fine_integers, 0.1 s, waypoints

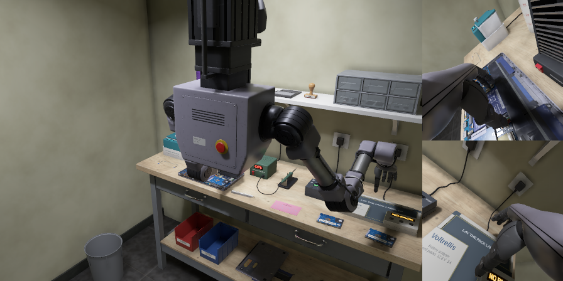R 592 -425 140, 0 0 -100, 100 0 0, 96, tips 15 -12 123, 26 105 124, 5 106 125, -16 106 122, -40 102 103. L 481 394 36, -2 0 -100, 0 -100 0, 78, tips 15 0 125, 25 -93 126, 5 -93 126, -15 -93 122, -38 -93 108. Base. Camera -865 -574 858, 75 55 -37, 58 -81 -2
59206,-42464,13968,22213,22214,-8,9600,1501,-1203,12307,2592,10541,12444,500,10632,12533,-1610,10617,12175,-3972,10201,10319,48128,39373,3593,31387,-47,-366,7830,1489,-8,12463,2474,-9333,12570,500,-9343,12554,-1495,-9342,12157,-3766,-9263,10775,0,0,0

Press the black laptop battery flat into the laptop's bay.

59216,-42468,13973,22213,22213,-6,9600,1499,-1201,12307,2591,10539,12445,500,10631,12533,-1610,10615,12175,-3972,10200,10320,49211,39377,3493,31335,-75,-132,7970,1489,92,12463,2474,-9433,12570,500,-9443,12554,-1538,-9368,12159,-3766,-9363,10775,1,12,1
